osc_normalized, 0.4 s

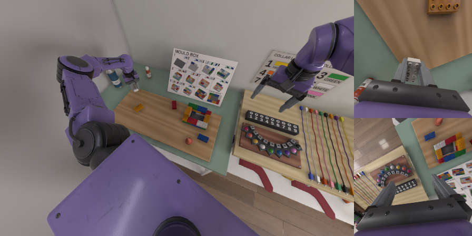R 538 -56 355, 0 0 -100, 0 100 0, 94. L 415 673 69, 0 0 -100, -92 39 0, 31. Base. Head 38 59. Camera 103 42 705, 40 31 -86, 61 -79 0

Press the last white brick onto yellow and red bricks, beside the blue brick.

[0.000, 0.000, 0.000, 0.000, 0.000, 0.000, -1.00, 0.127, -0.566, 0.067, -0.003, 0.007, -0.231, 0.97, 0.000, 0.000, 0.000, 0.000, 0.000]
